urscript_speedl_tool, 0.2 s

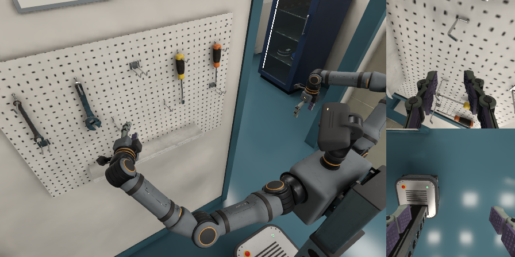R 608 847 1024, 0 100 0, 85 0 52, 106. L -223 601 620, -10 24 97, -37 -91 19, 40. Camera 829, 0 69 73, 100 0 0

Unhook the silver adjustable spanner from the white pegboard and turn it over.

speedl(in_tool([0.000, 0.000, 0.000, 0.00, 0.00, 0.00]), a=5) # right
rq_move(0) # right
speedl(in_tool([0.044, 0.045, 0.009, -0.29, -0.09, -0.64]), a=5) # left
rq_move(160) # left
